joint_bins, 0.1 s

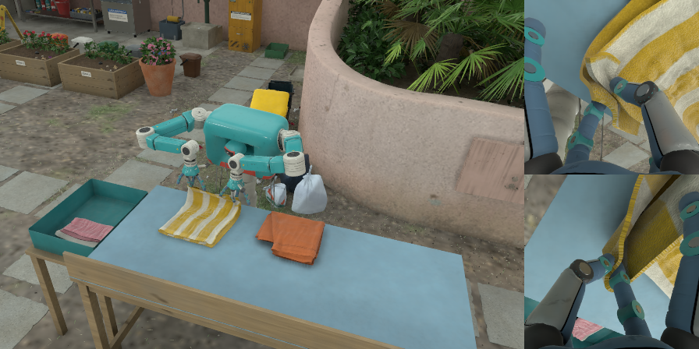R joints 76 48 -62 123 83 -96 85, 404 -124 908, 5 1 -100, 100 6 5, 0, tips 0 -4 124, 76 0 122, 0 4 127, -75 0 122. L joints 98 47 -87 124 89 -75 -80, 388 120 895, 6 -1 -100, 100 7 6, 4, tips 0 7 124, 75 0 122, 0 -10 125, -78 0 121. Torso joints 388. Base. Camera 1841 847 2095, -78 -32 -54, -41 91 5

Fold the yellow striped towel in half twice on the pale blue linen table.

125 129 126 135 122 129 133 0 128 128 128 128 128 128 128 128 128 128 128 128 127 126 126 132 122 128 134 0 128 128 128 128 128 128 128 128 128 128 128 128 128 128 128 128
